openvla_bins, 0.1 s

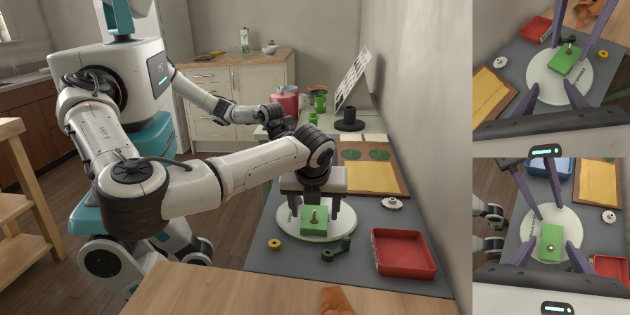R 184 129 742, 22 58 79, 96 3 -28, 78. L 198 103 848, 37 89 -26, -89 27 -36, 64. Base. Camera 497, -10 -90 -42

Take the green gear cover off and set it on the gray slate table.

129 131 129 128 128 128 155 128 128 128 128 128 128 128 128 128 128
